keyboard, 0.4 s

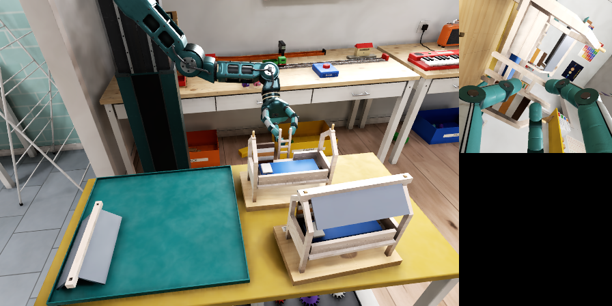R 142 471 696, 10 12 -99, 0 -99 -12, 35, tips 0 -30 153, 21 12 155, -21 12 155. Base. Camera 619, -2 61 79, 100 4 0

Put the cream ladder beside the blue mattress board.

> f35 x15
